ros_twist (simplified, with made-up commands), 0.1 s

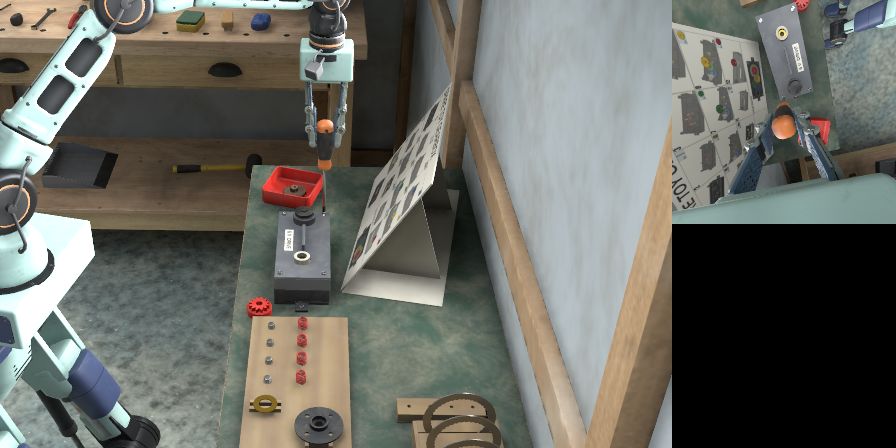R 476 408 247, 0 0 -100, -98 -21 0, 32. Base. Camera 799 -1054 1051, -16 81 -56, 98 22 3

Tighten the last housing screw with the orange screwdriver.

twist: {linear: {x: -0.001, y: -0.004, z: 0.034}, angular: {x: 0.00, y: -0.02, z: -0.09}}
gripper: {position: 0.023}
cmd_vel: {linear: {x: 0.000, y: 0.000}, angular: {z: 0.00}}
